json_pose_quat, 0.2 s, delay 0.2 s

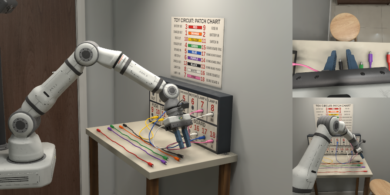R 711 -200 65, 22 -45 -87, -89 -45 1, 25. Base. Camera 327 -1771 592, 14 97 -20, 99 -14 1
{"arm": {"position": [0.711, -0.200, 0.065], "rotation": [0.139, 0.824, -0.504, 0.218], "gripper": 0.025}, "base": [0.000, 0.000, 0.000]}

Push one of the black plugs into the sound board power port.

{"arm": {"position": [0.708, -0.187, 0.057], "rotation": [0.138, 0.827, -0.500, 0.218], "gripper": 0.021}}
